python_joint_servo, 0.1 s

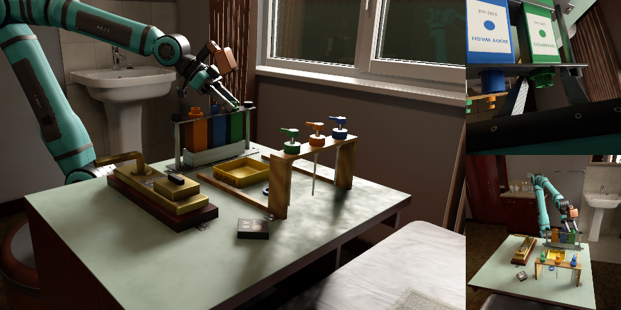R joints -33 -29 135 1 24 -1, 451 253 151, 64 42 -64, -55 84 0, 50. Camera 1263 -513 386, -68 65 -33, 69 73 1
arm.servo_j([-0.572, -0.501, 2.354, 0.014, 0.412, -0.015])
arm.gripper.move(0.050)

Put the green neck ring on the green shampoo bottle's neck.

arm.servo_j([-0.570, -0.500, 2.355, 0.018, 0.412, -0.018])
